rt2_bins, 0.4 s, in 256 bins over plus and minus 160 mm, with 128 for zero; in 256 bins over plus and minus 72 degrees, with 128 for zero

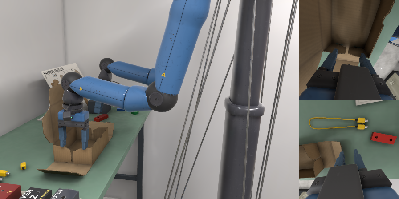R 512 -253 95, 20 7 -98, 7 -100 -6, 30. L 470 127 78, 1 1 -100, -100 -2 -1, 71. Base. Camera 73 984 478, 14 -96 -24, -99 -15 3

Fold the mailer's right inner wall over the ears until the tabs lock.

0 126 128 122 128 129 126 172 128 128 128 128 128 128 58 128 128 128
